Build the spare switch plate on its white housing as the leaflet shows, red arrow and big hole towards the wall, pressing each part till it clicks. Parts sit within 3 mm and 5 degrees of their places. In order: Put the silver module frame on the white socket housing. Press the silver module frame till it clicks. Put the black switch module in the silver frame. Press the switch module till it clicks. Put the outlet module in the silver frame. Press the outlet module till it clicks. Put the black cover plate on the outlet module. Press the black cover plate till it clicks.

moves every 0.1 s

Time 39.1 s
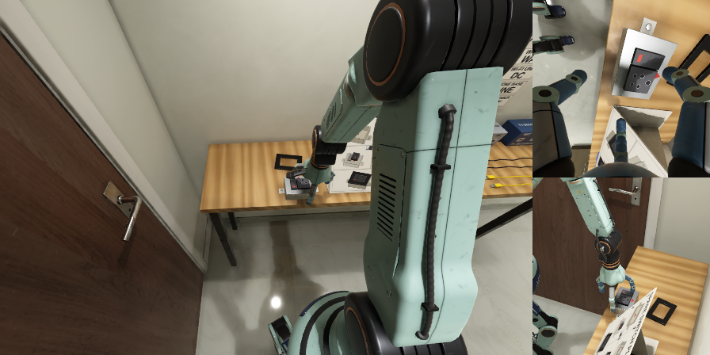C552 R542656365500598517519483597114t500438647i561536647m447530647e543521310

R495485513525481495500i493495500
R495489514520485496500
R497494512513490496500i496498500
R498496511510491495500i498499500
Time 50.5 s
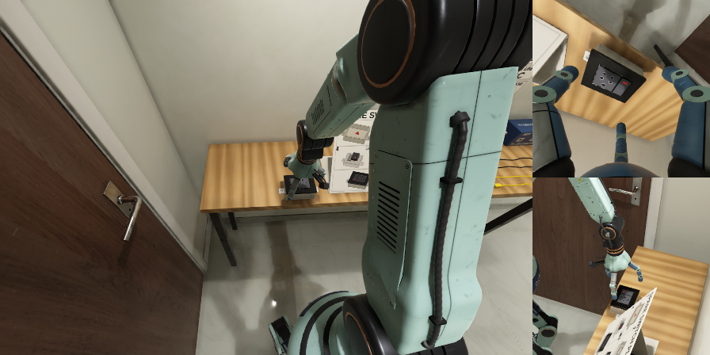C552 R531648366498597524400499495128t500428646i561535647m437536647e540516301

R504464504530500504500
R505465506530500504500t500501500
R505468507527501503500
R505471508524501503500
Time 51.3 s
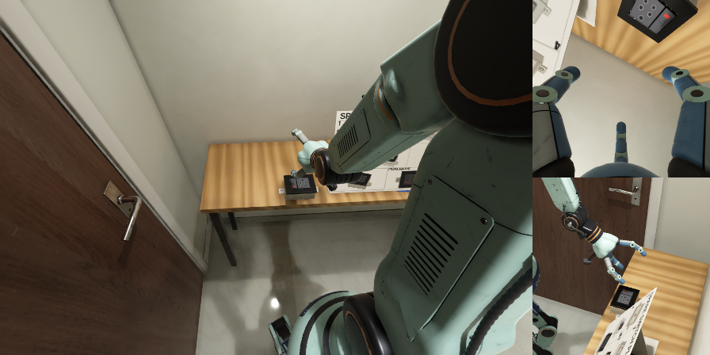C552 R534624372492564576400495494126t500429647i561535647m439535647e543508282

hold
hold
R500500500
hold
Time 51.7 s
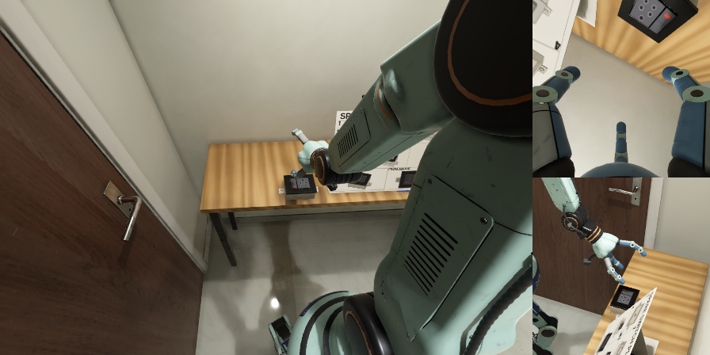C552 R534624372492565576400495494126t500429647i561535647m439535647e543508282

hold
hold
hold
hold
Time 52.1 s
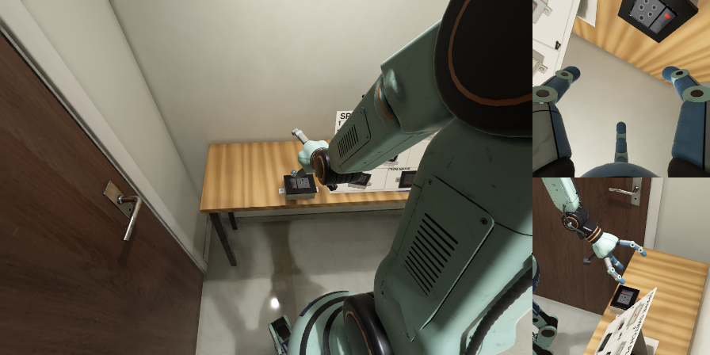C552 R534624372492565576400495494126t500429647i561535647m439535647e543508282

done
